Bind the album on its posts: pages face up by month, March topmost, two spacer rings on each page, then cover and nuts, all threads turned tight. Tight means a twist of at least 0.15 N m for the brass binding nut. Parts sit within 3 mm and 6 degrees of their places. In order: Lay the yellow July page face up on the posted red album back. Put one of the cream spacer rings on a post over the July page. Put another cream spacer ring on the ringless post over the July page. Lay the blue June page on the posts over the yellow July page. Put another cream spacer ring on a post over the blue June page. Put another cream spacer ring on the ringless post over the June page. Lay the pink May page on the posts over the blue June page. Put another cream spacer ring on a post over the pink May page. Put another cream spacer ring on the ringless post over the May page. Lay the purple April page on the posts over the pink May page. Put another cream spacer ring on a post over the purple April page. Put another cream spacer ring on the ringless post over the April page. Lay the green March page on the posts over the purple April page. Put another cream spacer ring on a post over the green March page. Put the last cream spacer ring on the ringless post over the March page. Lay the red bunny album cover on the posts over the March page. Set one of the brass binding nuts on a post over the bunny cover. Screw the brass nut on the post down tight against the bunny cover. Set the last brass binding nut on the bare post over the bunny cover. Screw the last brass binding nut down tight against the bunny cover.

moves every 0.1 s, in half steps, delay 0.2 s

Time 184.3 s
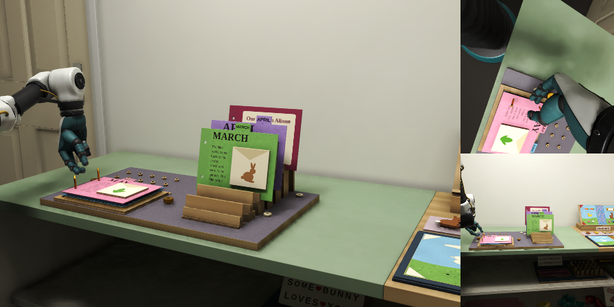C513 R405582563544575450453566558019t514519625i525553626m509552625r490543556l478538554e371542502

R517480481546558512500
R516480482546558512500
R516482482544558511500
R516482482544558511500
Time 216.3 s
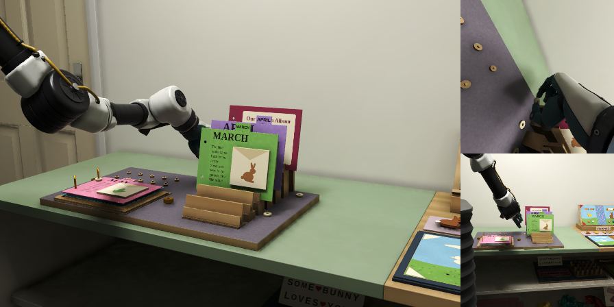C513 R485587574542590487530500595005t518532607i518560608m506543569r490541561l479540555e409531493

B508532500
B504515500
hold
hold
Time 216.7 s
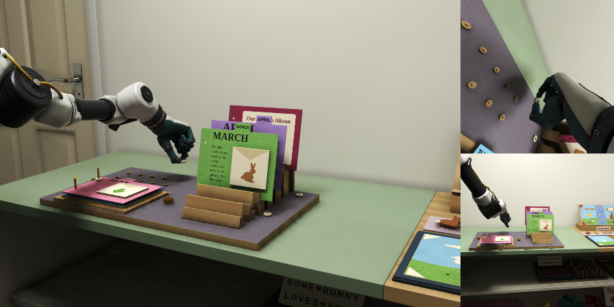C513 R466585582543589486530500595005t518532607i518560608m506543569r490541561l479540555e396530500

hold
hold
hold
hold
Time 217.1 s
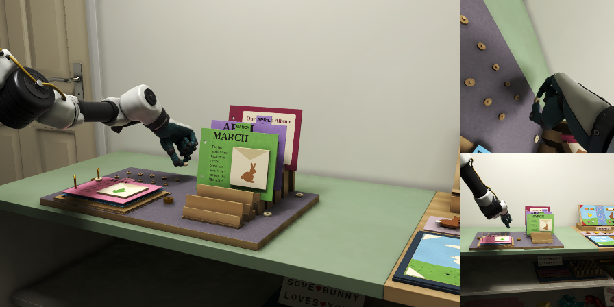C513 R470587581542590487530500595005t518532607i518560608m506543569r490541561l479540555e397530500

hold
hold
hold
hold
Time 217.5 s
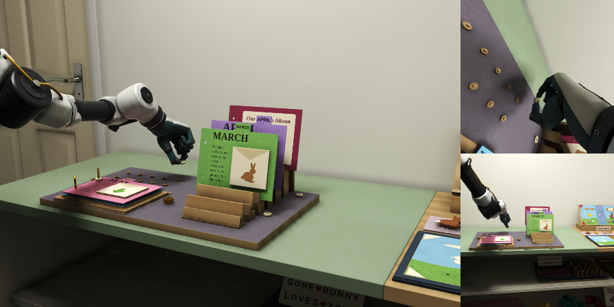C513 R468586582542590487530500595005t518532607i518560608m506543569r490541561l479540555e396530500

R482494491
R463492482500498500500
R433492466500496500500
R409490451500496500500
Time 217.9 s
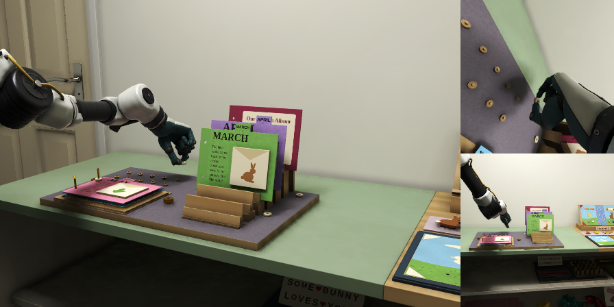C513 R467586581542590487530500595005t518532607i518560608m506543569r490541561l479540555e396531497

R391490442500494500500
R385486440500494500500
R382488440499494502500
R382488440499494502500
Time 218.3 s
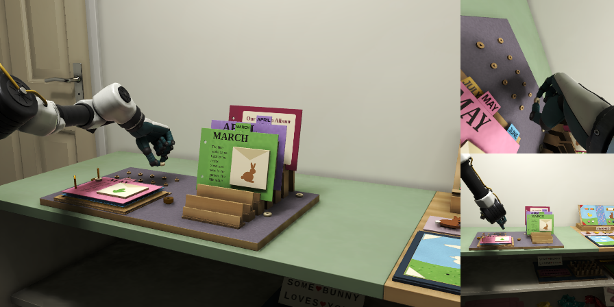C513 R450585572543589489527499596005t518532607i518560608m506543569r490541561l479540555e392533478

R384490441499494502500
R387490441499494502500
R395490447
R408492452500496500500
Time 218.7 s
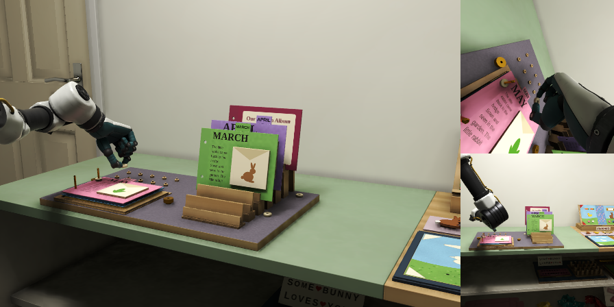C513 R428583560543590490523500597005t518532607i518560608m506543569r490541561l479540555e382534462

R424492462500496500500
R440494469
R459496481499498502500
R474498491
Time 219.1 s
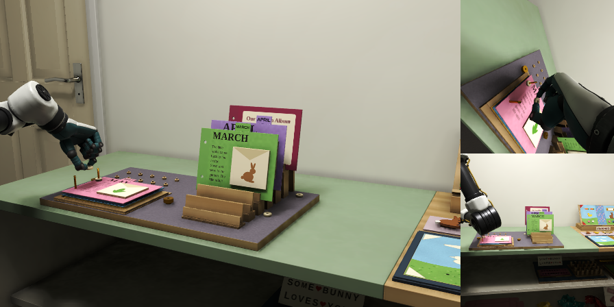C513 R411581551543590492520499598005t518532607i518560608m506543569r490541561l479540555e368536454

R487498497
hold
hold
hold
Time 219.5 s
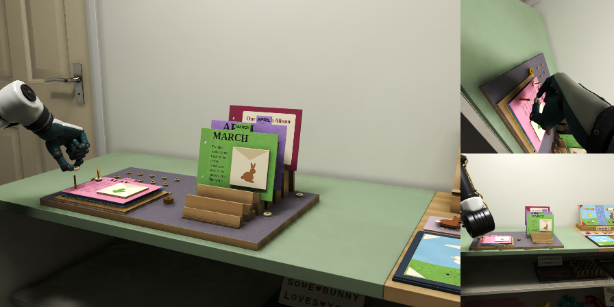C513 R406581549543590492520500598005t518532607i518560608m506543569r490541561l479540555e364536452

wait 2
R499498504
R498500506
hold
R498498503
hold
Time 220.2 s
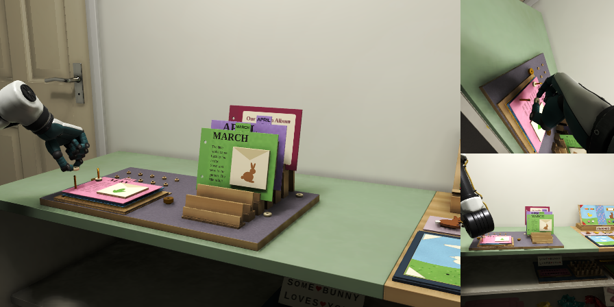C513 R406581549543590491520500598005t518532607i518560608m506543569r490541561l479540555e364537453

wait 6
R496502502
R493506502
R489512501
R489514501
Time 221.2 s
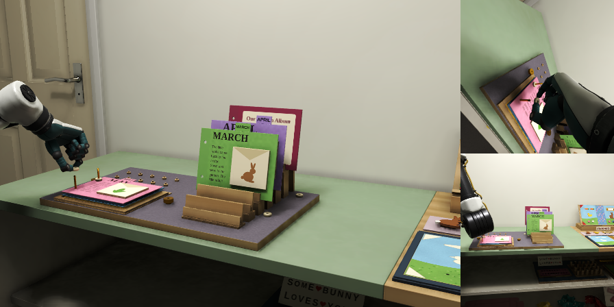C513 R406582549543590491520500598005t518532607i518560608m506543569r490541561l479540555e363537453

R493514502
R500510503
R502508504
R502508504
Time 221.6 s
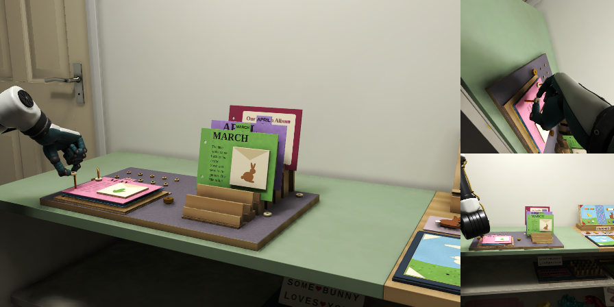C513 R405585549543590491520500598005t518532607i518560608m506543569r490541561l479540555e360538454

R500506503
R499504502
hold
hold
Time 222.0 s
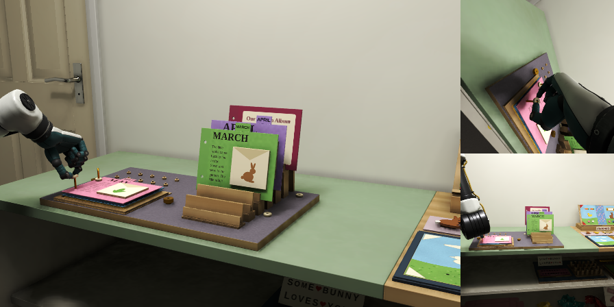C513 R405586550543590492520500598005t518532607i518560608m506543569r490541561l479540555e360538454

hold
R499498502503500515500
R502498501506500532500
R502498501508500542500i501496498
R503500500507500543500
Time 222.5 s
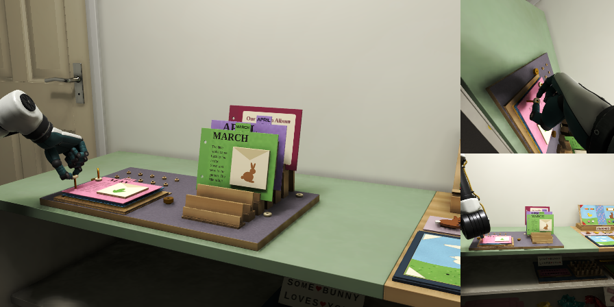C513 R405586550538592493520500598004t517532606i518560608m506543569r490541561l479540555e367535452

R501500498507500543500
R503500500507500540500t500502499
R503506500505500526500
R500512500
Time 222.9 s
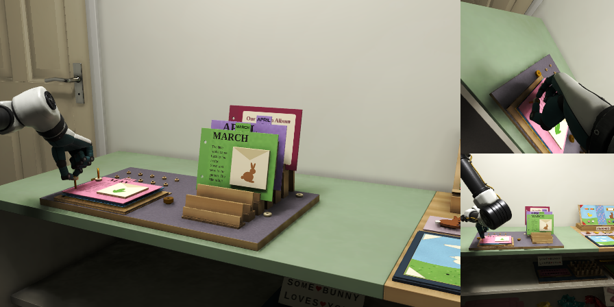C513 R405587550510599498520500598004t518532607i518560608m506543569r490541561l479540555e388524448

R496520502
R496526502
R498524503
R499516502
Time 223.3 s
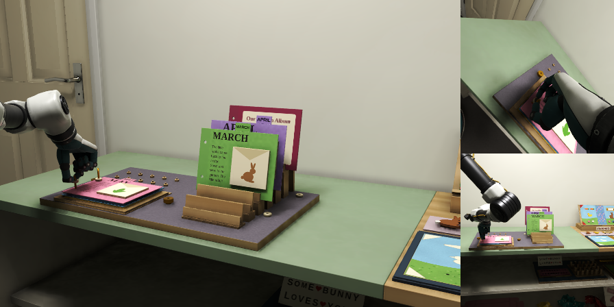C513 R405590550502600500520500598004t518532607i518560608m506543569r490541561l479540555e388524449

hold
hold
hold
Rt500501500i500498499
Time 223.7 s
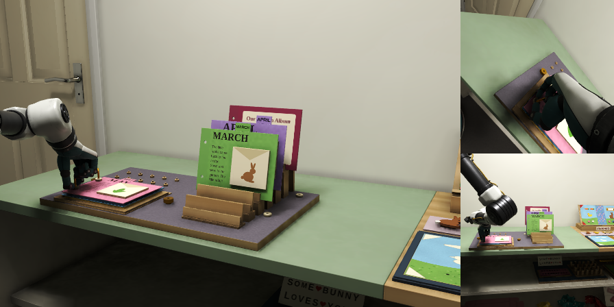C513 R405593550502600500520500598004t518532607i518559608m506543568r490541561l479540555e386525449

Rt499500500i500499500
Rt500497501i500502500
Rt500495500i500505500
Rt500493501i499510500m500500502r500500501l500500501
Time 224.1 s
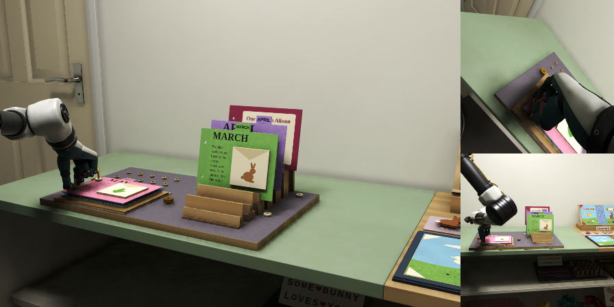C513 R405593550502600500520500598005t517532607i518560608m506543568r490541561l479540555e386525449

Ri499508500m500500503r500500502l500499502
Rt500498499m500499504r500499503l500499503
Ri500501500m500500505r500500502
R498488503m500500505r500500502
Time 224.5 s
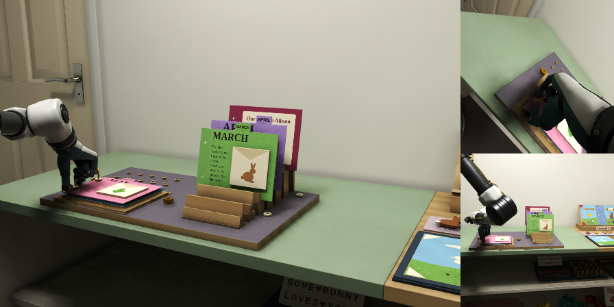C513 R405593549502600500520500598016t517525608i517569608m506543571r491540563l478539557e386526449

R498470503m500501504r500500502l501500501
R498454503m500501503
R499448502m500501501
R499458502m500500499
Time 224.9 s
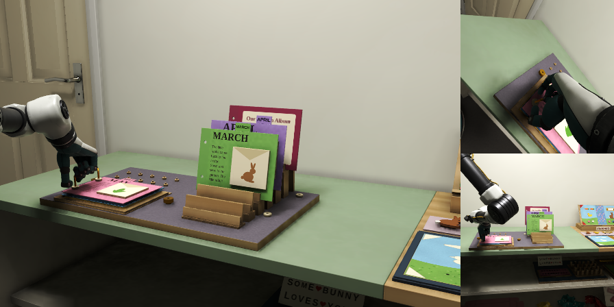C513 R405589550502600500520500598016t517525606i518569608m506543576r491540566l479539559e390523449

R499476502m500500498
hold
hold
hold
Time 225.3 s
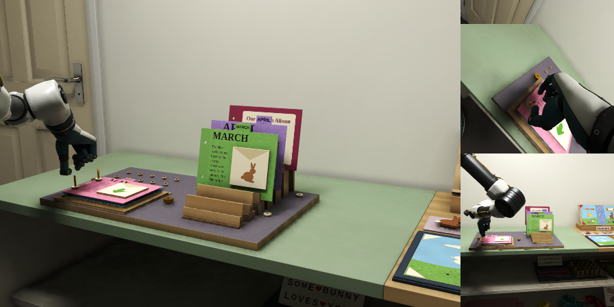C513 R405583550502600500520500598016t517525606i518569608m506544575r491540566l479539559e395518448

Rt500499501i499501501
Rt500494509i499508510m499501511
Rt502481517i501522517m498513533
Rt499470516i505531514m499543548
Rt498470508i504525506m501557538
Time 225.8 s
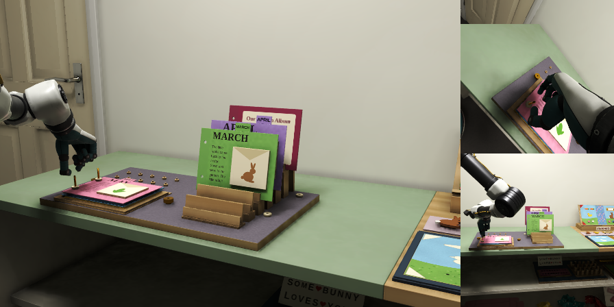C513 R405583550502600500520500598028t518519615i516579619m505545588r491540566l479539559e395518448

Rt498481501i505511501m502544518
Rt498492499i503505499m502524502
Rt499497499m500511499
Rm500507499
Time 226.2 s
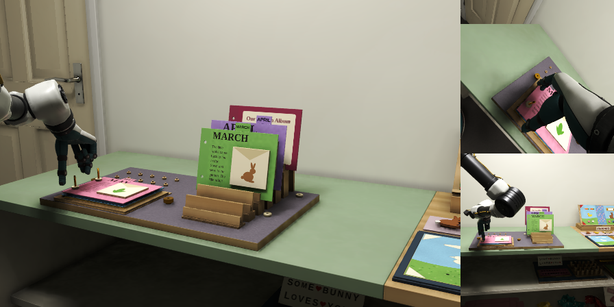C513 R405583550502600500520500598096t516489624i522603625m506599626r491540566l479539559e395518448

R506496502498500496500t500512501i501489501m500489500
R519492505494500491500t500514501m500488500
R544486506489502479500t500514501i500488500m500488500
R572478507481504463500t500511500i500490500m500488500
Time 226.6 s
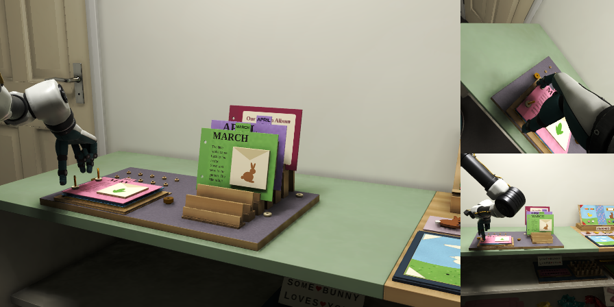C513 R406583550504600498520501598083t515498625i524596626m506596625r491540566l479539559e396517448

R597474509475504451500t499512500i500489500m500488500
R607470511471506445500t500512500i500489500m500488500
R613470511471506443500t500511500i500490500m500488500
R611472509471506443500t500510500i500489500m500488500
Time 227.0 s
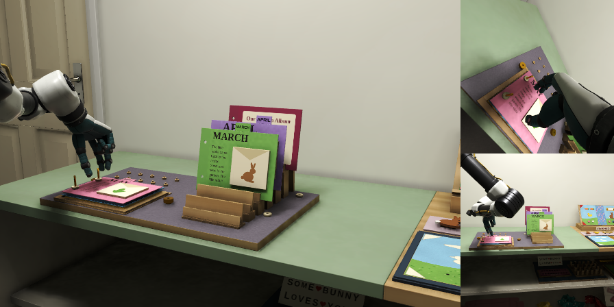C513 R424579550532593484524509597055t515512625i524583626m506582625r491540566l479539559e397521456

R612472508469504441500t500509500i500488500m500488500
R615474508469506441500t500510500i500487500m500488500
R615474508469506441500t500510500i500489500m500495500
R614476509471504443500t500506500m500494500
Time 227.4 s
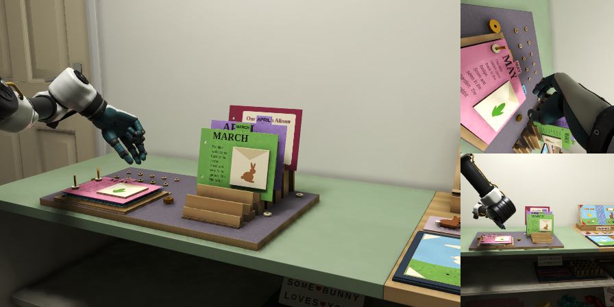C513 R448573551562571466532517593030t515523625i524569626m506567626r491540566l479539559e393530468

R608476507471504445500t500505500
R598480507475504451500t500502499i500497499m500497499
R582482505479502459500t501509497i499495498m500495498r499500498l500500499
R566486505483502467500t500502500i500499500m500499500r499500500l500500501
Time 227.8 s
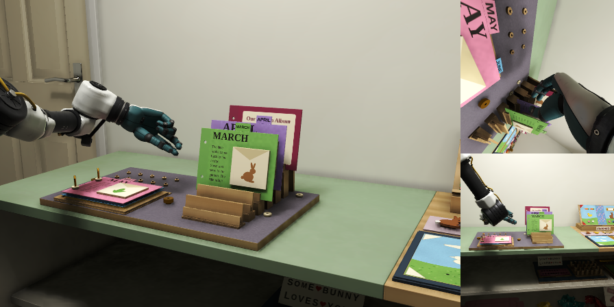C513 R469567551579538452543521588016t515531625i524562626m506562625r491540566l479539559e392533480

R549488502487500475500i500501501m500501501
R532492502491500483500t499497501m500502501r500500501l500500501
R516494499494500491500i500501500
hold
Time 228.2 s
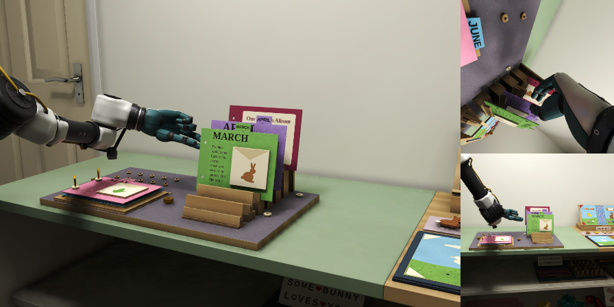C513 R480565552584519449547522585013t515533624i524561626m506561625r490540566l479539560e393533487

R500496500
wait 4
R498494499
hold
hold
